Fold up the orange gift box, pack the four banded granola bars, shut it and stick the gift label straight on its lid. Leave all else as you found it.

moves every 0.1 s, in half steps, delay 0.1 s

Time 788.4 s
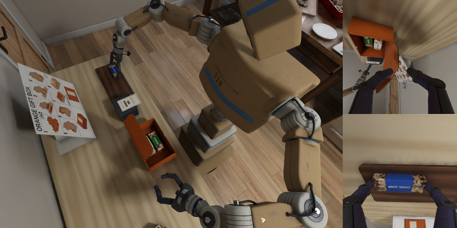C561 R415724451467593481550500414102t500439647i500558647e487636478 L498679271433558546444501417028t500523646i500478647e602638251

Ri500486501
hold
Rt500509501
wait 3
R502494501
hold
hold
R504496499
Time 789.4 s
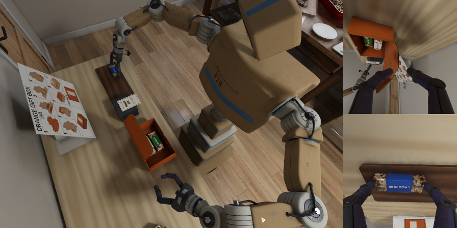C561 R415724451467593481550500414101t500440647i500557647e487636478 L498679272433558546444501417028t500523646i500478647e602638251

hold
R506470498
R507424496
R513396482
R524394462e504458501
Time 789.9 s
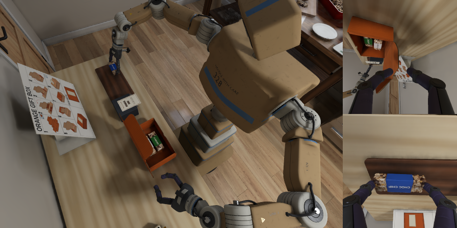C561 R416712450467592481550500414101t500440647i500557647e489631481 L498679272433558546444501417028t500523646i500478647e602638251

R540418435e501466496
R553454410499498498500e494476485
R562482397e487486477
R568492387500498500500e482484466
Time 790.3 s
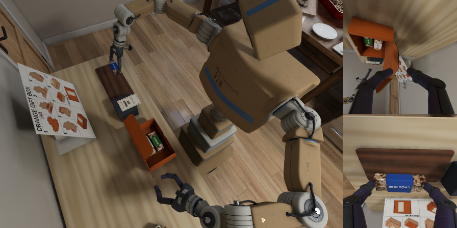C561 R426701432467593481551500414101t500440647i500557647e489626480 L498680271433558546444501417028t500523646i500478647e602638251

R566496390500498500500
R568496389
R567498391499496498500
R566498390
